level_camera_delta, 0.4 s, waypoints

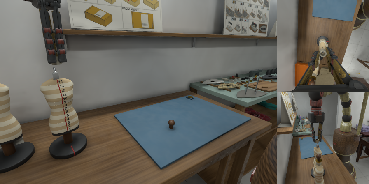R -234 41 413, -1 100 -1, 64 0 -77, 25. Camera 355, 0 34 94, 100 -1 0

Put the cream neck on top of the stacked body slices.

R492508496500500500495
